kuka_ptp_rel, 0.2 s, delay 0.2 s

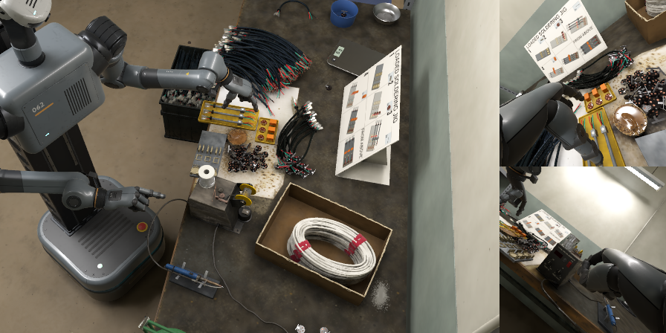R joints -28 22 -47 119 -29 -8 25, 373 32 849, 50 41 -76, 59 49 65, 0, tips 35 77 94, 29 106 123, 6 40 64, -13 37 60. L joints -24 10 27 127 9 -74 20, 333 527 856, -1 0 -100, -75 -66 0, 69, tips 17 12 122, 29 -102 124, 6 -44 75, -13 -40 67. Torso joints 677. Base. Camera 1079 -409 2322, -32 44 -84, 76 64 4

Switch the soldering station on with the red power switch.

R: PTP_REL {A1 0.92, A2 -4.33, A3 -0.03, A4 -5.02, A5 -0.82, A6 1.01, A7 -1.26}
L: PTP_REL {A1 -0.82, A2 -0.10, A3 -1.96, A4 -3.55, A5 -1.36, A6 4.58, A7 1.21}
L: GRIP(40.6)
L: SET_thumb({thumb_x 0.2, thumb_y -7.7, thumb_z -4.0})
L: SET_index({index_x -1.2, index_y 9.3, index_z -12.6})
SET_torso({t1 1.7})
